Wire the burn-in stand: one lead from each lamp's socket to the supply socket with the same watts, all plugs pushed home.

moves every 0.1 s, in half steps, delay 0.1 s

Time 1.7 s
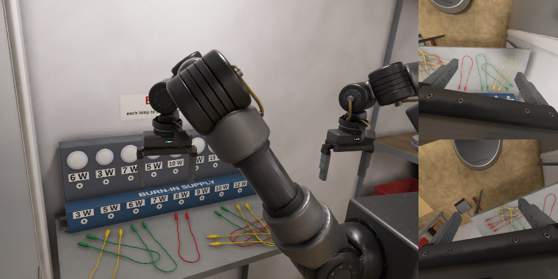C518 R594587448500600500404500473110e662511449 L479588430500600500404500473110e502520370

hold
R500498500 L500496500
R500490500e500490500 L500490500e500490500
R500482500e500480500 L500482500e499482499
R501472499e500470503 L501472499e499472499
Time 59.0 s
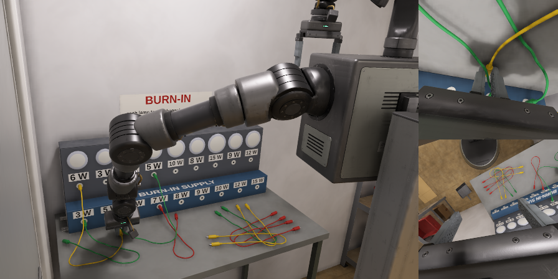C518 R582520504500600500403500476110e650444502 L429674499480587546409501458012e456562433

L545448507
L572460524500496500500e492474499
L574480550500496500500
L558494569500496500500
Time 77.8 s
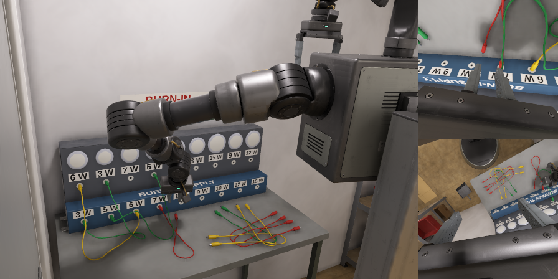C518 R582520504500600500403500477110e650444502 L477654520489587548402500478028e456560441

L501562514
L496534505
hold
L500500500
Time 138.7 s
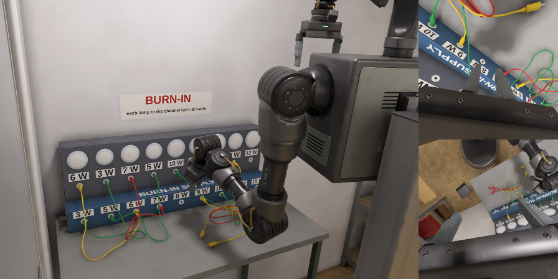C518 R582520504500600500403500477110e650444502 L493639523482591536442520421028e545622447

L514534492498434467500e494500499
L516536491496428468500e489500496
L516536488495426469500
L517538485494424472500
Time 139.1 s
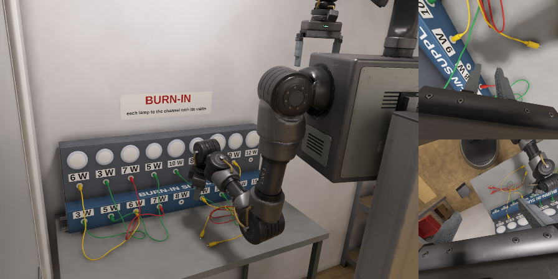C518 R582520504500600500403500477110e650444502 L496646521488595528489526404028e543622445

L514538482491422474500e483500490
L513536480491422477500e484500492
L515534479490422480500e485500493
L513536478490424483500e486500491
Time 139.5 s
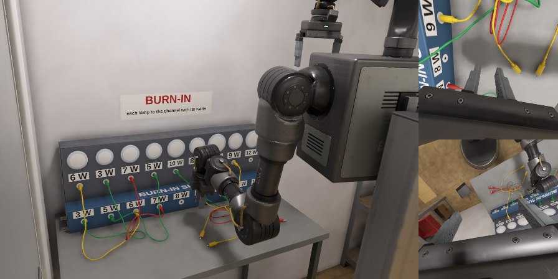C518 R582520504500600500403500477110e650444502 L499655517493599515551516415028e538622443

L512534479488428487500e484500492
L511530477487430490500e485500493
L511526477488436491500
L509524478490440493500
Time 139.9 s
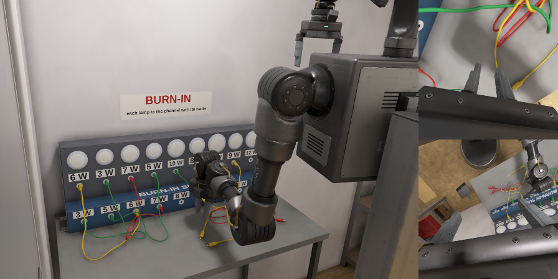C518 R582520504500600500403500477110e650444502 L501661512497600504585505448028e536622441

L509522481489448496500
L507518482490454497500
L504514485492462499500e495500496
L503512488494472499500
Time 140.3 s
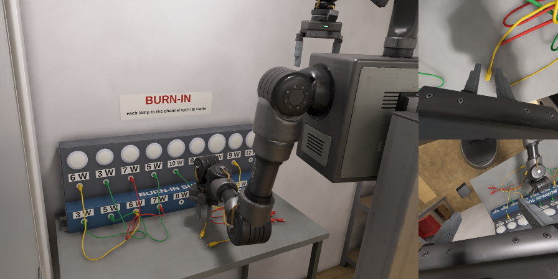C518 R582520504500600500403500477110e650444502 L503665509499600498597500476028e533622440

L502508493496482501500
L502504496497488500500
hold
hold
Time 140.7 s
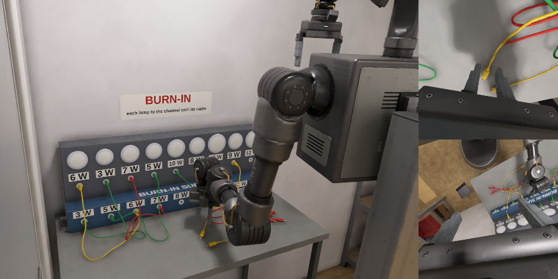C518 R582520504500600500403500477110e650444502 L503666508500600495599500489028e533622440

L500502497500502500500
L499512488501510502500
L499524478500516500500
L500532473500522500500
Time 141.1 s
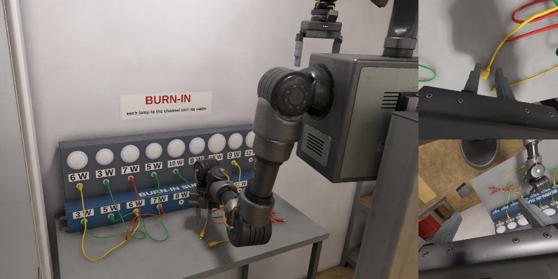C518 R582520504500600500403500477110e650444502 L503668506499600495599500485028e533622439

L499534471500522500500
L497528475500516500500
L496524481
L497514490
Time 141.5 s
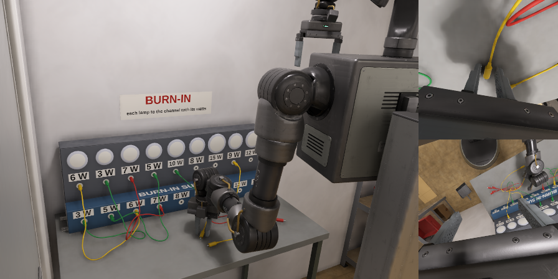C518 R582520504500600500403500477110e650444502 L502674501499600495596500472028e537623434

hold
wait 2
L500498500500500500472
hold
L500500500
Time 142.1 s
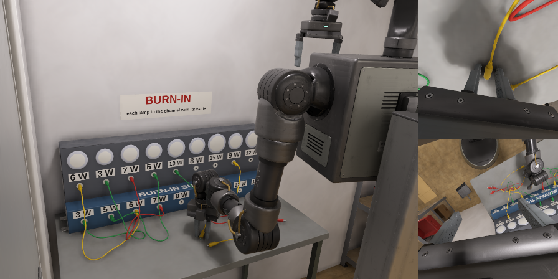C518 R582520504500600500403500477110e650444502 L502675500499600495596500472022e537623434

hold
hold
hold
L500488503500504500500
L498464507500512500500
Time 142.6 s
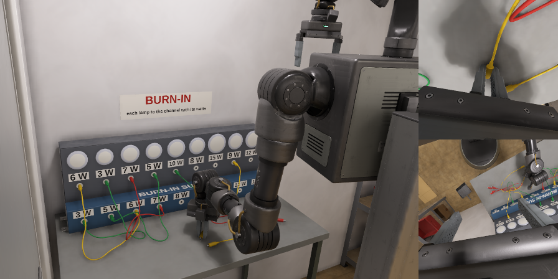C518 R582520504500600500403500477110e650444502 L502675500499600495596500472012e537623434

L492452516501528502500
L487460527500548500500
L483476535500564500500
L482486536500570500500
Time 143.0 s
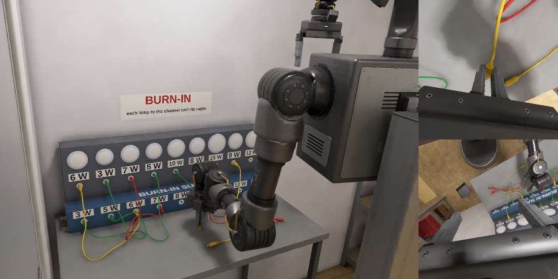C518 R582520504500600500403500477110e650444502 L500667504497600496586500450012e535622436

L482492533500570500500
L484494532500570500500
L485496531500570500500
L486498528500570500500
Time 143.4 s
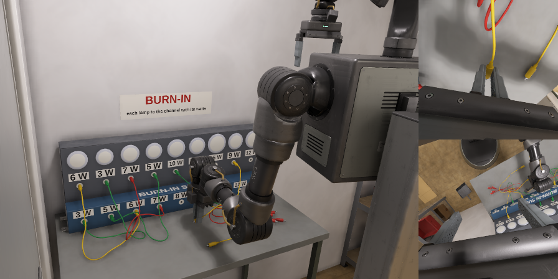C518 R582520504500600500403500477110e650444502 L497665511495600497552500415012e534622443

L486500528500572500500
L486500528500570500500
L484500529500570500500
L484500529500570500500
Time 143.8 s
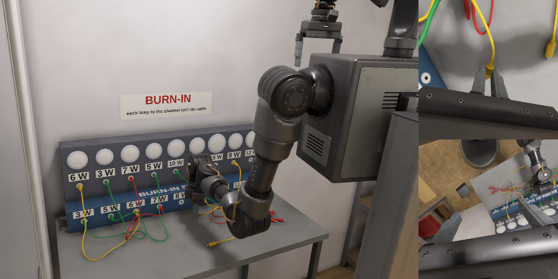C518 R582520504500600500403500477110e650444502 L493665517495600500499500400012e534621450

L487500530500572500500
L487498530500570500500
L485500531500570500500
L482500533500570500500
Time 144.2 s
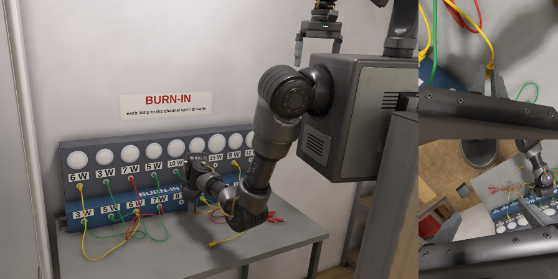C518 R582520504500600500403500477110e650444502 L490665523495600502452500413012e532619456

L481502534500572500500
L479502538500572500500
L477502542502560499500
L476504548500542500500
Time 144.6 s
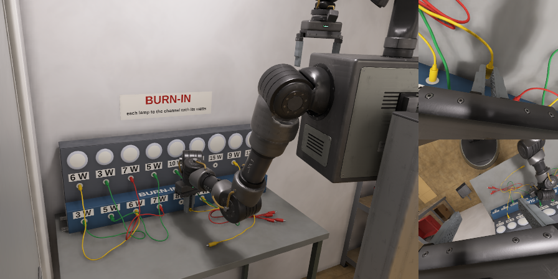C518 R582520504500600500403500477110e650444502 L487666530497600504419500441012e529617462

L481504539500524500500e459476535
L490502520
L496500505502502499500
hold
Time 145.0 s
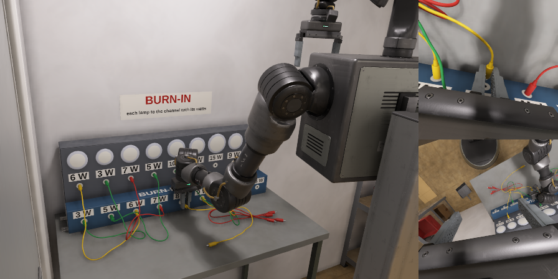C518 R582520504500600500403500477110e650444502 L484667536498600504411500454012e522613469

hold
hold
L496500511517500510500
L490500520533500518500
